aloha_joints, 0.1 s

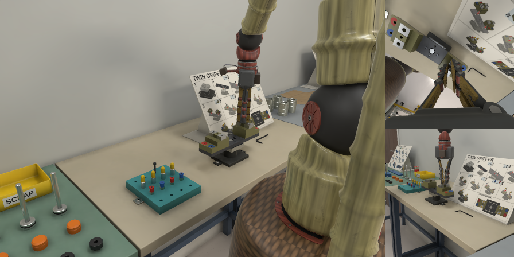R joints 46 13 33 90 0 44 106, 416 -405 138, 0 0 -100, 46 -89 0, 8. Torso joints 262. Camera -35 507 504, 55 -74 -38, -80 -60 1
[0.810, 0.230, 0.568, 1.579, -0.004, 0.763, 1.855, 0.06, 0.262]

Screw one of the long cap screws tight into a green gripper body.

[0.816, 0.231, 0.569, 1.575, 0.006, 0.757, 2.357, 0.00, 0.262]
